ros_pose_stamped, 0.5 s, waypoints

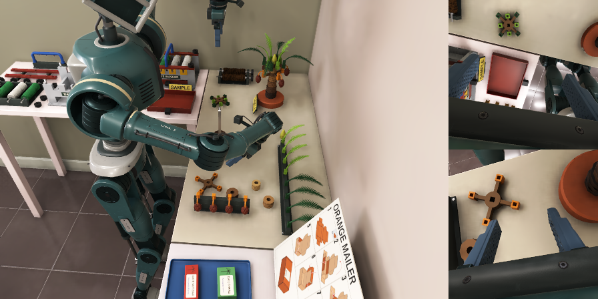R 391 -32 955, -63 2 -78, 3 100 0, 62. L 315 400 1211, 0 0 -100, 0 -100 0, 110. Base. Camera 429 -978 1823, -5 75 -66, 100 7 0
right_pose: {position: {x: 0.3911, y: -0.0323, z: 0.9552}, orientation: {x: -0.016, y: -0.942, z: -0.007, w: 0.335}}
right_gripper: {position: 0.0625}
left_pose: {position: {x: 0.3149, y: 0.3996, z: 1.2113}, orientation: {x: -1.000, y: -0.001, z: -0.001, w: 0.000}}
left_gripper: {position: 0.1100}
base: {forward: 0.0000, left: 0.0000, turn_left: 0.000}

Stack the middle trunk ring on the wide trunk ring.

right_pose: {position: {x: 0.4033, y: -0.0970, z: 0.9370}, orientation: {x: 0.239, y: -0.926, z: 0.074, w: 0.283}}
left_pose: {position: {x: 0.3150, y: 0.3997, z: 1.2112}, orientation: {x: -1.000, y: -0.001, z: -0.001, w: 0.000}}
base: {forward: 0.0000, left: -0.0002, turn_left: 0.000}
